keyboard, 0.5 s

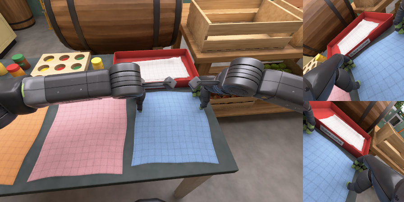R 178 427 351, -2 100 -4, -12 3 99, 48, tips 15 17 124, 21 78 125, 4 81 127, -13 78 121, -28 79 109. L -38 427 340, 2 100 -3, 3 -3 -100, 49, tips 15 -16 124, 20 -78 126, 4 -82 126, -12 -78 122, -28 -80 109. Base. Head -3 42. Camera 446, 1 78 63, 100 -1 0

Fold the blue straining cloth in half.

R> r6 s1 i1 x1 middle 0 -5 -2 L> d1 r6 s1 x2 index 1 1 -1 middle 0 5 0
